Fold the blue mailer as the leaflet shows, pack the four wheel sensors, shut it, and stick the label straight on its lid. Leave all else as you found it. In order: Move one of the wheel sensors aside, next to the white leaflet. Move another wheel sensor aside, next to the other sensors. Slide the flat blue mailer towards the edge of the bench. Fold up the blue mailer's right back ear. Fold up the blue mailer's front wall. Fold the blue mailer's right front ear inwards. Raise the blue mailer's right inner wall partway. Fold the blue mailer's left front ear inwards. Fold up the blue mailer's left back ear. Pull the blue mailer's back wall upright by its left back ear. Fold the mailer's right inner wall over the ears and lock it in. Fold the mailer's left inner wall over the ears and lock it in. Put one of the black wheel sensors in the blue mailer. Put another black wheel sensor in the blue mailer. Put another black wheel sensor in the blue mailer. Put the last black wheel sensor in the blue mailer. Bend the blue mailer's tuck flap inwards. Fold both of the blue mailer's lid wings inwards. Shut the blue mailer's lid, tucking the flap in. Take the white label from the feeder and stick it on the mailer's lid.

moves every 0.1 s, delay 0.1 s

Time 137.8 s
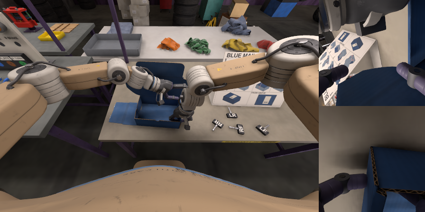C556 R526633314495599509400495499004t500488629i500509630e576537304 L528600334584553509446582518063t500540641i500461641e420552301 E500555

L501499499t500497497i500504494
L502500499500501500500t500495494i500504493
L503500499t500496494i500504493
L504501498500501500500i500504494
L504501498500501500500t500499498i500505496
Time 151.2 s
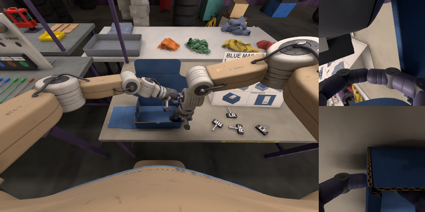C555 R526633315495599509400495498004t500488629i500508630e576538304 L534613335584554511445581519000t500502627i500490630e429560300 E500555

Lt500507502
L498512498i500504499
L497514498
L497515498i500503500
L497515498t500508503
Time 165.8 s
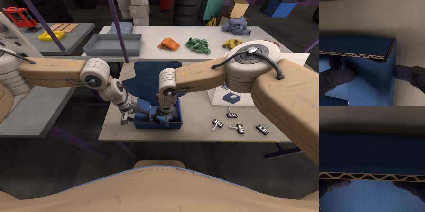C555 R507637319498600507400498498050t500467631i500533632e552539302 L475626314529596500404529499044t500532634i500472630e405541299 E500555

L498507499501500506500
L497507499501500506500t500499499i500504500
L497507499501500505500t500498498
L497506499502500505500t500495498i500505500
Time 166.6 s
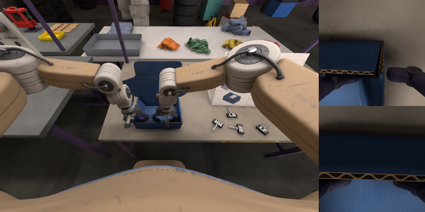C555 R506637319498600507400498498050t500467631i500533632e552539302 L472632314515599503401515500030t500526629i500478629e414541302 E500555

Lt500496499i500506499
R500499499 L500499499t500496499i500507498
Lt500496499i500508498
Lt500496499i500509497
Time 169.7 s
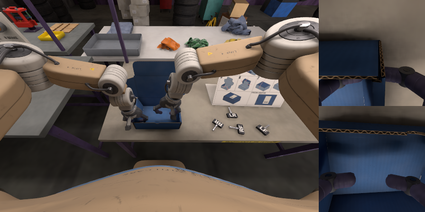C555 R507618320481598509402482496033t500474630i500524631e568528304 L470631313506599509400506500018t500518630i500483629e418540302 E500555

R483468513502496523500t500502500i500495500
R475477513502496523500t500502500i500495500
R468484513502497522500t500503500i500495500
R464492512502498519500t500504500i500495500
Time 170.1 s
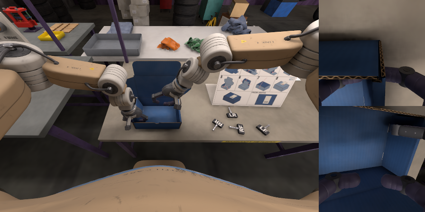C555 R499605325450586510413451489023t500478630i500518631e584529302 L470631313506599509400506499018t500518630i500483629e418539302 E500555

R462497510502498517500t500504500i500495500
R460501508502497516500t500504500i500495500
R460503506502498515500t500504500i500495500e482525502
R459505504502498513500t500504500i500495500
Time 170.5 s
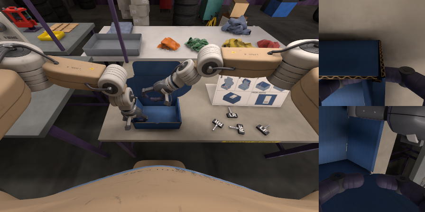C556 R483602330430571509429431485013t500483630i500512631e582540303 L470631313506599509400506499018t500518630i500483629e418539302 E500555

R459507503502498512500t500504500i500495500
R459508502501499511500t500504500i500495500
R463508500501499510500t500504500i500496500
R479504499t500505500
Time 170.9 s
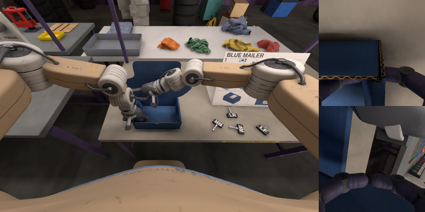C556 R465605333418557508443420482002t500488630i500506631e572550303 L470631313506599509400506499018t500518630i500483629e418540302 E500555

Rt500505500
Rt500505500
Rt500502498i500496498 Lt500486490i500523489
Ri500495497
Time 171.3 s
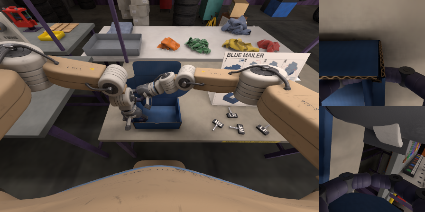C556 R460606333416553508447418481000t500493631i500506632e568553302 L470631313506599509400506499018t500518630i500483629e418540302 E500555

Rt500501498
R501500498
hold
hold
R498506500i500497498
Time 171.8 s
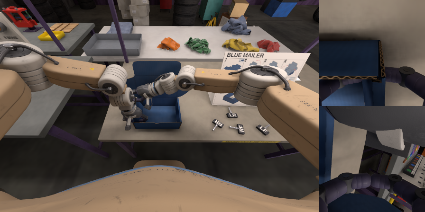C556 R460606332416553508447418481000t500492630i500505631e568553302 L470631313506599509400506499018t500518630i500483629e418540302 E500555

R495513500
R497513499
R501511499
R503509499t500501498
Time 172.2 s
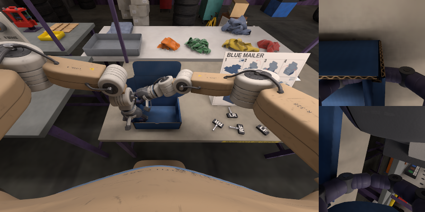C556 R459611333416553508447418481000t500492630i500505631e566556301 L470631313506599509400506499018t500518630i500483629e418540302 E500555

R503509499500501500500i500497498
R504513499i500497498
R504515499
R504515498t500496501
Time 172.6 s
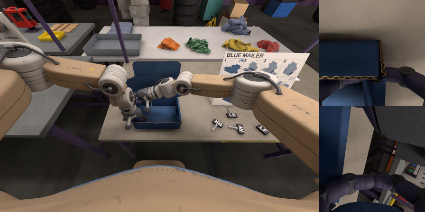C555 R459612333415553509447418481000t500496628i500508630e566557302 L470631314506599509400506499018t500518630i500483629e418540303 E500555

Ri500495498
R503514498 L498502499
Rt500494501i500495499
Ri500495499
Rt500493502 Lt500485489
Ri500495499
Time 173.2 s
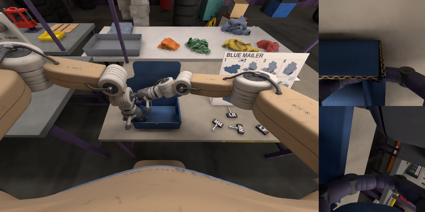C555 R460613334416554509446418480000t500498627i500509630e565557302 L470631314506599509400506500018t500518630i500483629e418540303 E500555

R504515498t500492502i500496499
R504517498
hold
R504517498t500491502i500496500
hold
Ri500496500
Rt500490503
Ri500496500
hold
R504518498t500489503
R505519498i500497500
hold
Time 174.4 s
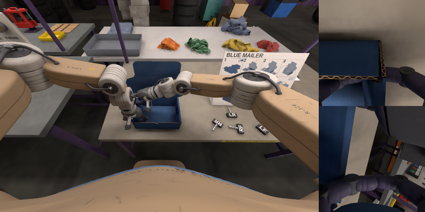C555 R460613334416554510445419480000t500499625i500511629e565557302 L470631314506599509400506500018t500518630i500483629e418540303 E500555

hold
hold
R502510498 Lt500484488i500524489
R500502498e501501499 L498502499500500500500t500483487i500525488
R498494498 L498501499500500497500
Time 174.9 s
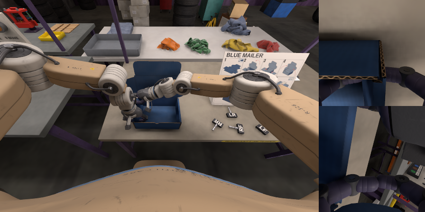C555 R460613334417554509445419480000t500499624i500512630e565557302 L470631314506599509400506500018t500518630i500483629e418540303 E500555

R497488498 L498500498500499493500
R497490498t500501500i500489494 L498499498500499491500
Rt500512493i500480487 L499498499501499490500
R500497497t500516490i500478483 Li500525485
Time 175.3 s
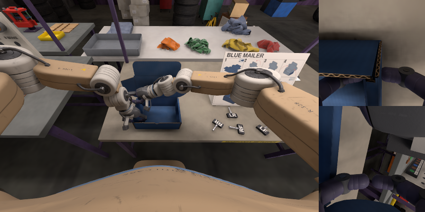C556 R459610333416554509446418481000t500489628i500506628e566555302 L470631313515599508401515500018t500518630i500483631e411541301 E500555

Rt500498503i500504504 L501498498500500498500
Ri500505504
L501499499
R501499499t500500501
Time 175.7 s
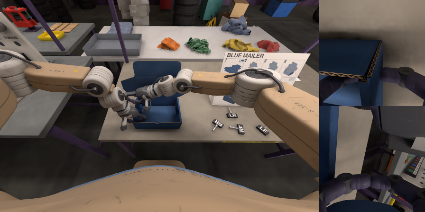C556 R459610333416553509446418481000t500490629i500506630e566555302 L470631313521597509402521500016t500517629i500484631e407542299 E500555

Rt500501500i500500501
Rt500498500i500501500
Rt500505496i500491493
Rt500511491i500482485
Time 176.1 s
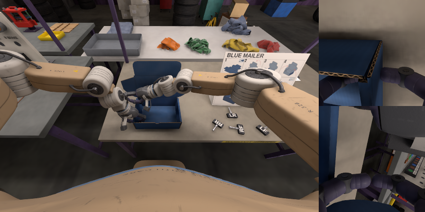C556 R459610333416553509446418481001t500490630i500508631e566555301 L470631313521597509402521500016t500517629i500485631e407542299 E500555

Rt500515489i500478482
Rt500509494i500485490
Rt500505497i500491494
Rt500501499i500497498 L500499498t500485489
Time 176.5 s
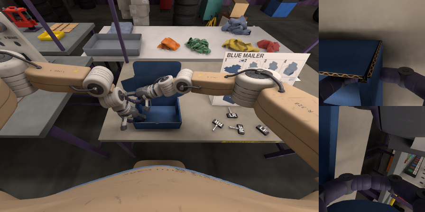C556 R459610333416553509446418481000t500493627i500504627e566555301 L470631313521597509402521500015t500517629i500485631e407542299 E500555

R502498499t500496502i500503502
Ri500504502
hold
Rt500505497i500493495
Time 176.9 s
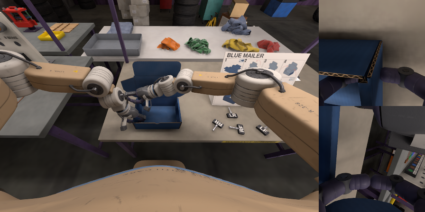C556 R459610333416553509446418481000t500490629i500506629e567555302 L470631313521597509402521499015t500517629i500485631e407542299 E500555

Rt500512492i500483487
Rt500514490i500479484
Rt500497503i500504504
Rt500499504i500503504
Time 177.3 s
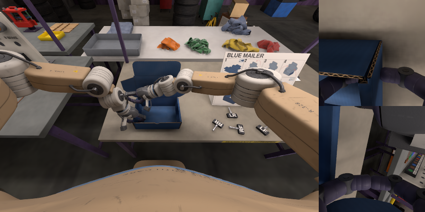C556 R459610333416553509446418481000t500493626i500504627e567555302 L470631313521597509402521499014t500517629i500486630e407542299 E500555

Rt500499503
hold
Rt500501498i500497497
Rt500508493i500487490
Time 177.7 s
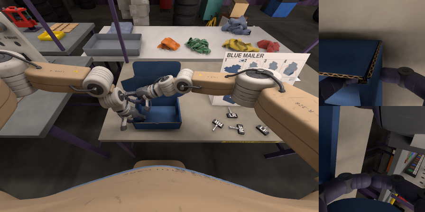C556 R459610333416553509446418481000t500491630i500507631e567555302 L470631313521597509402521499013t500517629i500487630e407542299 E500555

Rt500513489i500479483
Rt500511492i500482487
Rt500507496i500488492
Rt500502498i500494496
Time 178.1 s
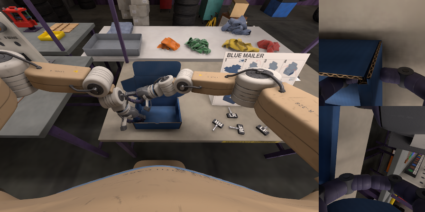C556 R459610333416553509446418481000t500493627i500504628e567555302 L470631313521597509402521499013t500516629i500487630e407542299 E500555

Rt500498501i500501500
Rt500496501i500504501
hold
Ri500502501
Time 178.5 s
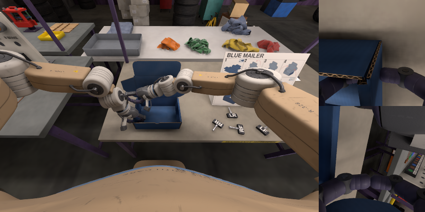C556 R459610333416553509446418481000t500490628i500506628e567555302 L470631313521597509402521499012t500516628i500487630e407542299 E500555

Rt500507496i500491494 Lt500482490i500524485
Rt500513492i500481487
Rt500514491i500480485
Rt500508495i500487491 Lt500483489i500523485
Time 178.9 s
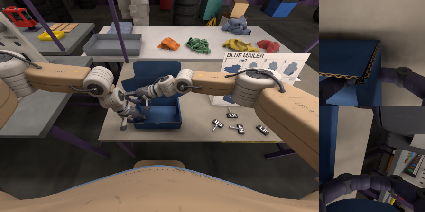C556 R459610333416553509446418481000t500492627i500504627e567555302 L470631313520598509402521499008t500514629i500489629e407542299 E500555

Rt500504498i500492495
Rt500500501i500498499
Rt500496502i500504502 L501498499500500498500
L501498499500500494500
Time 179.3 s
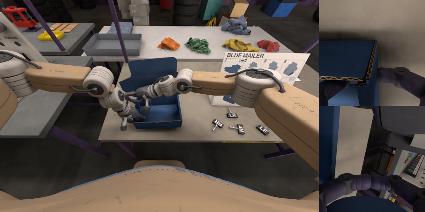C556 R459610333416553509446418481000t500492627i500504627e567555302 L470631313520598509402520499004t500512629i500491629e407542299 E500555

L500497498500500491500
Rt500505497i500492495 L500496499500500490500
Rt500512492i500483488 L500496499500500492500
Rt500515490i500479484
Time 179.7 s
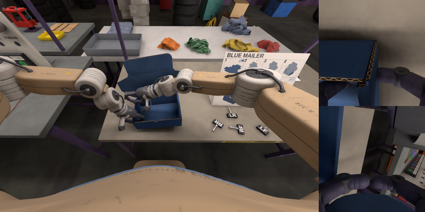C556 R459610333416553509446418481000t500490628i500506628e567555302 L470631313530595508405530499004t500512629i500491629e400544296 E500555

Rt500509495i500486491 L501498499501500498500
Rt500505498i500491495
Rt500501500i500497499
Rt500496502i500503502
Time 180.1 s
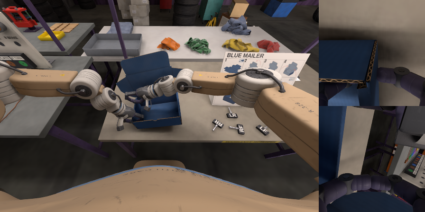C556 R459610333416553509446418481000t500493627i500504627e567555302 L470630313534594509406534500004t500512629i500491629e397545295 E500555

Ri500504502
hold
Rt500505497i500493495
Rt500512492i500483487 L501499499500500502500
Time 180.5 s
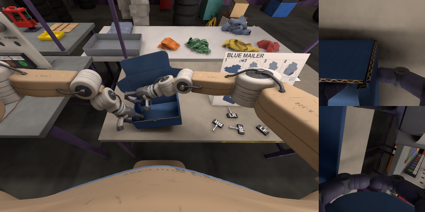C556 R459610333416553509446418481001t500489629i500507629e567555302 L470630313534594509406534500004t500512629i500491629e397545295 E500555

Rt500515490i500479484 L501500499500500506500
Rt500509494i500486490 L501500499500500509500
Rt500504498i500491495 L501500499500500510500
Rt500501500i500497499 L501501499500500511500
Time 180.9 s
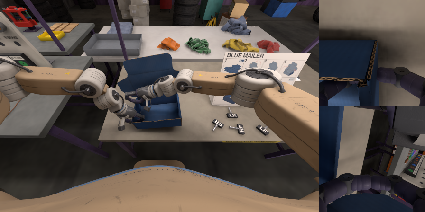C556 R459610333416553509446418481000t500493626i500504627e567555302 L470631313527596509404527500004t500512629i500491629e402544297 E500555

Rt500496502i500503502 L501501499501500510500
Ri500504502 L501501499501500510500
L501501498500500510500
Rt500505497i500493495 L501501498500500508500
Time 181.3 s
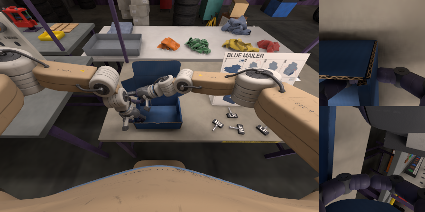C556 R459610333416553509446418481000t500490628i500506629e566555302 L470632313512599509401512500004t500512629i500491629e413542301 E500555

R500499499t500512492i500483487 L500501499
Rt500515490i500479484
Rt500509495i500486491 Lt500484488i500522487
Rt500504498i500491495
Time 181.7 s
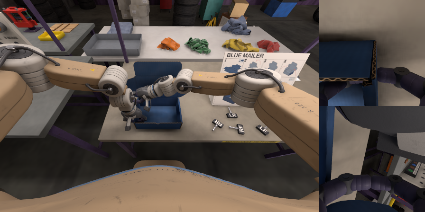C555 R459610333416553509447418481000t500493626i500504627e566555302 L469632313505599509400505500004t500512629i500491629e418541302 E500555

R502499499t500501500i500497499
R504501498t500496502i500503502
R504504498i500504502
R504507499
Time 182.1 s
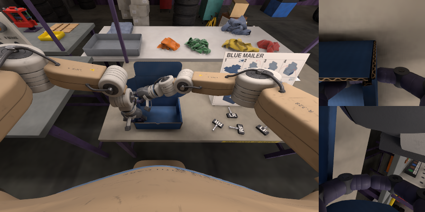C555 R460610333416553509446418482000t500491628i500505628e567555302 L470632313505599509400505500004t500512629i500491629e418541302 E500555

R503508499t500505497i500493495
R504511499t500510494i500483488
R504513499t500509494i500481485
R504515498t500504497i500486491
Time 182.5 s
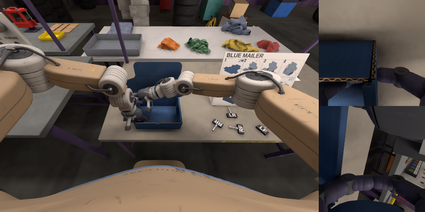C555 R461612333415553509447418481000t500495626i500507628e567557302 L469632313505599509400505500004t500512629i500491629e418541303 E500555

R503516498t500499499i500491496
Rt500494502i500497500 Lt500485489i500523484
Rt500491503i500500502
Ri500500502
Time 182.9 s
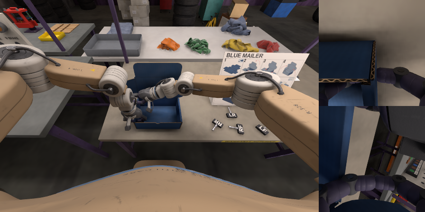C555 R461613334416553509446418480000t500497626i500508628e567557302 L469632314505599509400505500004t500511629i500491630e418541303 E500555

Rt500490503
Ri500499500
hold
L500499499500500500500
hold
Ri500497500
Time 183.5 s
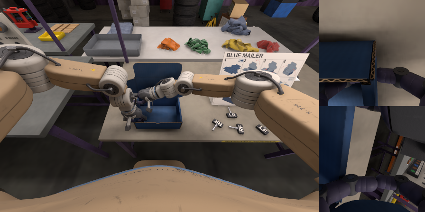C555 R461613334416554509446418481000t500498623i500511629e567557302 L469632314505599509400505500004t500511629i500491630e418541303 E500555

hold
R502510498t500490506 Lt500491494i500515491
R501503498 Lt500498499i500503499
R499495498 Lt500502500i500499500
R497487498i500497499 Lt500504500i500496500
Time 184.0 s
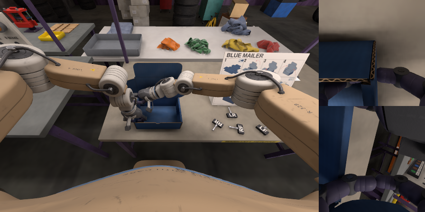C555 R461613333417554509445419481000t500496625i500510630e567556302 L469632313505599509400505500005t500512629i500490630e418541303 E500555

R505482497499500500500t500499500i500491495 L500494499t500501500i500499500
R525480495498501493500t500510493i500482488 L500483498t500502500i500498500e499486500
R544481493497502487500t500515490i500478484 L501472497t500511501i500487500e501473501
R551483491496502485500t500510494i500485490 L501468498t500515501i500484500e499471499
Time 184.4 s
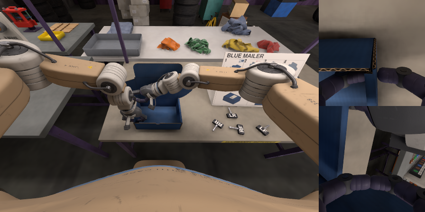C556 R468607332420560509440422484000t500492626i500504627e572552302 L469628313505599509400505500011t500515629i500487630e418539302 E500555

R553486490496502485500t500506497i500490494 L501468499t500511501e499473498
R553485489496501485500t500501500i500496498 L500466500e500468496
R553488487496501485500t500497501i500502501 L494468498498500499500e490473494
R552488486496501486500t500496502i500504502 L482468496497500495500e468481489
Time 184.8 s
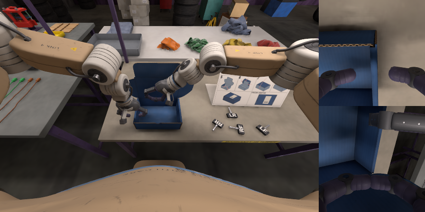C556 R490601328435575507424436489000t500492628i500504627e584538302 L469614313505599509400505500039t500528630i500473631e418525301 E500555

R551490485496502486500 L470471494496500492500e451486482
R550491484496502487500t500504498i500495497 L465472494496501492500e446491478
R550491484497501487500t500512493i500485489 L464471493496501492500e450495474
R553491483497501487500t500515490i500479484 L464470493496500492500e452495470
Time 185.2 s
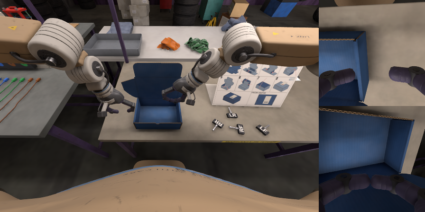C556 R512597322450586506414450494000t500491628i500505627e596528299 L457602311516599504401516500040t500529630i500472631e400518294 E500555

R553493482496501487500t500510493i500485489 L470475494496500493500e462498473
R551494481496501488500t500505497i500490494 L485487497498501496500e483499486
R553494481496501488500t500501499i500496497 L496496499
R552495481497501489500t500497501i500502501e520485482
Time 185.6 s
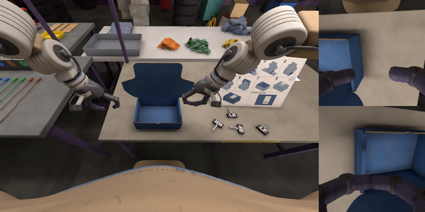C555 R534595315465594503406465497000t500493627i500504627e606520293 L448594309525597501403525500040t500529630i500472631e384517284 E500555

R544496483497501490500t500496502i500504502e516488485
R524497489498501494500
R508498496t500504498i500495497
Rt500511493i500484489
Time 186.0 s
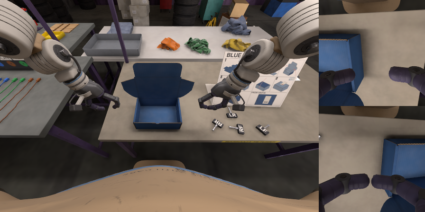C555 R548594310475597500403475500001t500489629i500507629e613516286 L448594309524597500403524500040t500529630i500472630e384516284 E500555

Rt500515490i500479484
Rt500510494i500485490
Rt500505497i500490494
Rt500501500i500496498 B499499507
Rt500497501i500502501 B496497522
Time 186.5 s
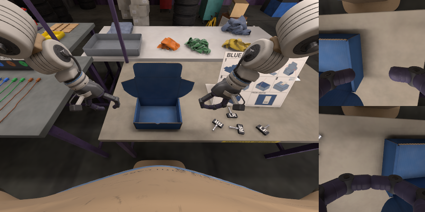C555 R548594310475597500403475500000t500493627i500504627e613516286 L448594309524597500403524500040t500529630i500472630e384516284 E500555

Rt500496502i500504502 B494495539
B492493552
Rt500504498i500495497 B490492562
Rt500511493i500484489 B489492567
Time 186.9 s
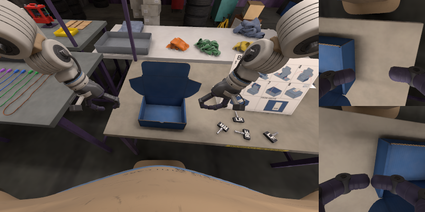C556 R548594310475597500403475500001t500489629i500507629e613516286 L448594309524597500403524500040t500529630i500472630e384516283 E500555

Rt500515490i500479484 B490492565
Rt500510494i500485490 B491492558
Rt500505497i500490494 B492494547
Rt500501500i500496498 B495496531
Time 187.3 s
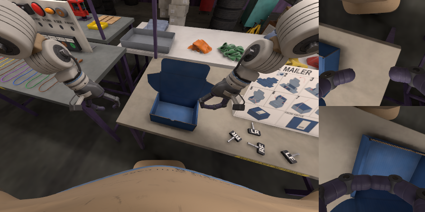C555 R548594310476597500403476500000t500493627i500504627e613516286 L448594309524597500403524500040t500529630i500472630e384516284 E500555

Rt500497501i500502501 B498498514
R500499499t500496502i500504502
hold
Rt500502499i500498499
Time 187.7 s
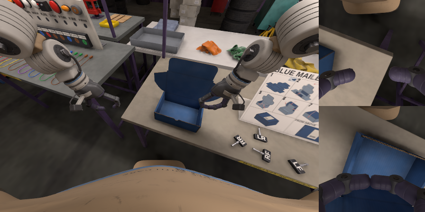C555 R548594310476597500403476500000t500490628i500506628e613516286 L448594309524597500403524500040t500529630i500472630e384516284 E500555

Rt500510494i500487491 L500498498
Rt500515490i500479484
Rt500511493i500483488
Rt500506496i500489492
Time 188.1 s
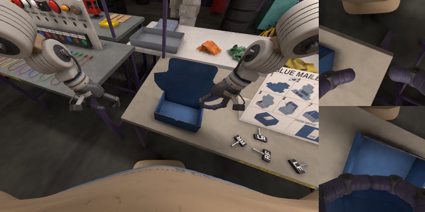C555 R548594310475597500403475500000t500493627i500504627e613516286 L448594309524597500403524500040t500529630i500472630e384516284 E500555

Rt500502499i500494497
Rt500498501i500501500
Rt500496502i500504502
Ri500504502 Lt500502502i500498502
Lt500511510i500488510
Rt500500501i500500501 Lt500527516i500472516
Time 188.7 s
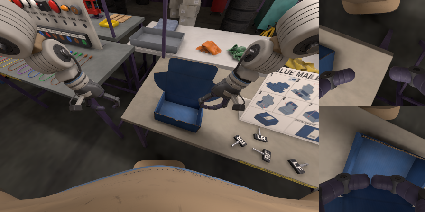C555 R548594310475597500403475500002t500489629i500507629e613516286 L448594309524597500403524500043t500530632i500471632e384516284 E500555

Rt500501500i500499500 Lt500534514i500466514
Rt500502500i500498500 Lt500528506i500471506
Rt500502500 Lt500518500i500480500
Rt500502500i500498500 Lt500510498i500490499
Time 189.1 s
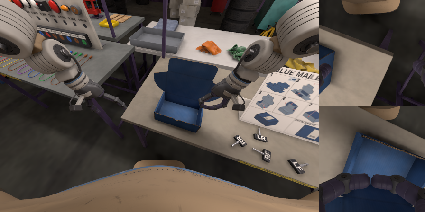C555 R548594310475597500403475500000t500490629i500506629e613516286 L448594309524597500403524500117t500567648i500433648e384516284 E500555

hold
hold
Rt500499502i500501502 Lt500501500
Rt500485513i500513512
